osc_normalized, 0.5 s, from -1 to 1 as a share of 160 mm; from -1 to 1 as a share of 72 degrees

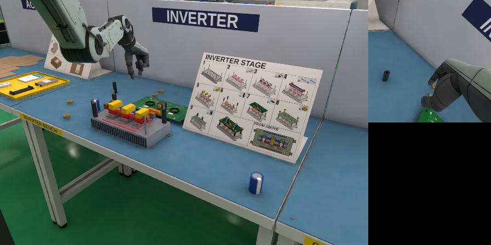R 638 434 120, 0 0 -100, 94 34 0, 23, tips 20 27 148, 20 86 150, 8 52 89, -13 48 80. Base. Camera -89 -603 517, 63 63 -46, 71 -71 0

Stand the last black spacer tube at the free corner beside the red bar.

[-0.007, 0.003, -0.001, 0.000, 0.000, 0.000, 0.60, 0.000, 0.000, 0.000, 0.000, 0.000, 0.000, 0.000, 0.000, 0.000, 0.000, 0.000, 0.000, 0.170, 0.008, 0.081]
